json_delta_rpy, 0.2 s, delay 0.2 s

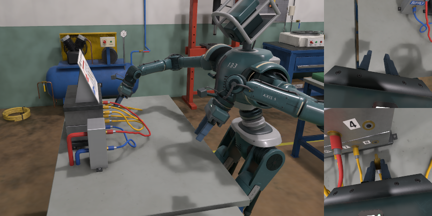R 584 -352 938, 52 1 -86, 1 -100 0, 16. L 362 336 1070, 50 -13 -86, -24 -97 0, 36. Base. Camera 703 1190 1517, -22 -91 -36, -97 24 1

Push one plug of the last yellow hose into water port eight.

{"right": {"position": {"x": 4.9, "y": 0.0, "z": -2.7}, "grip": 0.07}}
